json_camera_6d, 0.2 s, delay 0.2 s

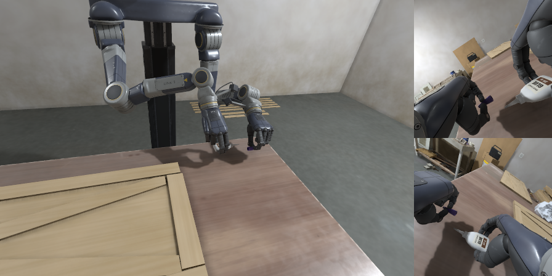R 46 28 754, 6 81 59, 28 55 -78, 35, tips 14 21 124, 24 70 125, 6 71 125, -10 43 56, -22 42 51. L 172 45 763, -8 99 12, -30 -14 94, 0, tips 18 -36 106, 19 -54 108, 6 -45 63, -10 -43 56, -22 -42 51. Camera 490, 7 -83 -56
{"right": {"position": [0.046, 0.028, 0.754], "rotation": [0.957, -0.213, 0.196, 0.283, 0.552, -0.784], "gripper": 0.035, "thumb": [0.014, 0.021, 0.124], "index": [0.024, 0.070, 0.125], "middle": [0.006, 0.071, 0.125], "ring": [-0.010, 0.043, 0.056], "little": [-0.022, 0.042, 0.051]}, "left": {"position": [0.172, 0.045, 0.763], "rotation": [-0.950, -0.035, -0.310, -0.302, -0.138, 0.943], "gripper": 0.000, "thumb": [0.018, -0.036, 0.106], "index": [0.019, -0.054, 0.108], "middle": [0.006, -0.045, 0.063], "ring": [-0.010, -0.043, 0.056], "little": [-0.022, -0.042, 0.051]}}

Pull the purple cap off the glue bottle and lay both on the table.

{"right": {"position": [0.045, 0.042, 0.763], "rotation": [0.957, -0.214, 0.196, 0.283, 0.551, -0.785], "gripper": 0.019, "thumb": [0.017, 0.042, 0.119], "index": [0.023, 0.059, 0.122], "middle": [0.006, 0.063, 0.123], "ring": [-0.010, 0.043, 0.056], "little": [-0.021, 0.042, 0.051]}, "left": {"position": [0.177, 0.066, 0.763], "rotation": [-0.937, -0.043, -0.347, -0.298, -0.424, 0.855], "gripper": 0.000, "thumb": [0.017, -0.044, 0.102], "index": [0.022, -0.042, 0.099], "middle": [0.006, -0.045, 0.063], "ring": [-0.010, -0.044, 0.056], "little": [-0.022, -0.042, 0.051]}}
